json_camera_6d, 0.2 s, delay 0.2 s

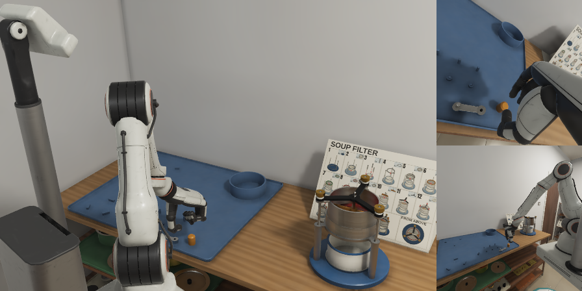R -110 282 1677, 3 92 40, 74 -29 61, 18, tips 24 39 155, 24 94 156, 9 62 105, -14 57 93, -30 55 84. Base. Camera 1036, -4 -90 -42
{"arm": {"position": [-0.110, 0.282, 1.677], "rotation": [-0.676, -0.275, 0.684, 0.736, -0.294, 0.609], "gripper": 0.018, "thumb": [0.024, 0.039, 0.155], "index": [0.024, 0.094, 0.156], "middle": [0.009, 0.062, 0.105], "ring": [-0.014, 0.057, 0.093], "little": [-0.030, 0.055, 0.084]}, "base": [0.000, 0.000, 0.000]}

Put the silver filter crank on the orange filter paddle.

{"arm": {"position": [-0.143, 0.294, 1.693], "rotation": [-0.671, -0.287, 0.684, 0.741, -0.288, 0.607], "gripper": 0.018, "thumb": [0.025, 0.038, 0.155], "index": [0.024, 0.094, 0.156], "middle": [0.009, 0.062, 0.106], "ring": [-0.014, 0.057, 0.093], "little": [-0.029, 0.056, 0.085]}, "base": [0.000, 0.000, 0.000]}
